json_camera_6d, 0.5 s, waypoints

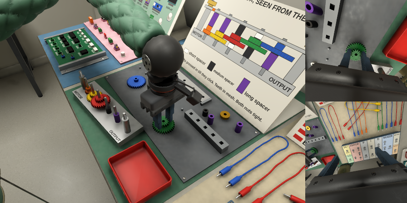R 235 79 194, 4 72 70, 51 59 -63, 110. L 31 53 606, 4 72 70, -77 47 -44, 30. Camera 485, -4 -72 -70
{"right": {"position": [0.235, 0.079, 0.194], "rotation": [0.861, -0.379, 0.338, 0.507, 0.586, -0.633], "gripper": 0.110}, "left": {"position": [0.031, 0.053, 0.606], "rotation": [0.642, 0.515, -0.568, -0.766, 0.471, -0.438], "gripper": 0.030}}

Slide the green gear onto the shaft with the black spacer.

{"right": {"position": [0.235, 0.079, 0.194], "rotation": [0.861, -0.380, 0.338, 0.506, 0.585, -0.633], "gripper": 0.110}, "left": {"position": [0.001, 0.011, 0.574], "rotation": [0.641, 0.513, -0.570, -0.766, 0.472, -0.437], "gripper": 0.000}}
